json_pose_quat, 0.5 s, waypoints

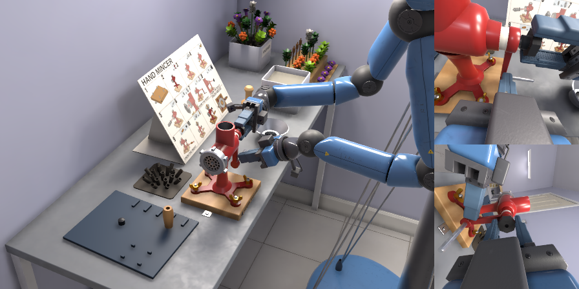R 484 146 156, 0 100 0, -3 0 100, 36. L 456 172 82, 87 -4 -50, -5 -100 0, 0. Base. Camera 45 1264 901, 35 -76 -55, -91 -42 1
{"right": {"position": [0.484, 0.146, 0.156], "rotation": [0.011, -0.010, 0.708, 0.706], "gripper": 0.036}, "left": {"position": [0.456, 0.172, 0.082], "rotation": [0.012, 0.866, -0.020, 0.500], "gripper": 0.000}, "base": [0.000, 0.000, 0.000]}

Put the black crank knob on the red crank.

{"right": {"position": [0.484, 0.149, 0.156], "rotation": [0.010, -0.011, 0.709, 0.705], "gripper": 0.049}, "left": {"position": [0.457, 0.173, 0.082], "rotation": [0.013, 0.866, -0.019, 0.500]}}
